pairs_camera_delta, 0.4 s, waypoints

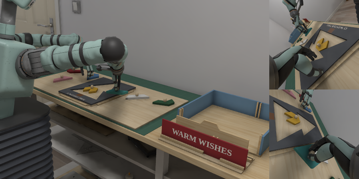R -88 -7 1524, -1 95 32, 12 -32 94, 8, tips 13 27 105, 21 46 106, 6 50 106. L -274 -84 1741, 0 93 36, -75 -24 62, 40, tips 13 -13 105, 20 -65 105, 5 -65 105. Base. Camera 1409, 2 -94 -35

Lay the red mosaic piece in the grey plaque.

R: position x=-70 y=-40 z=+102 rotation rx=-0.2 ry=+16.6 rz=+5.3 grip=-8 thumb thumb_x=+1 thumb_y=+10 thumb_z=-3 index index_x=-1 index_y=-5 index_z=-2 middle middle_x=+0 middle_y=-5 middle_z=-2 | L: position x=-61 y=-48 z=+126 rotation rx=-0.5 ry=-7.9 rz=-2.5 grip=+1 thumb thumb_x=+0 thumb_y=+1 thumb_z=+0 index index_x=+0 index_y=+0 index_z=+0 middle middle_x=+0 middle_y=+0 middle_z=+0 | base forward=+0 left=+0 turn_left=+0.0
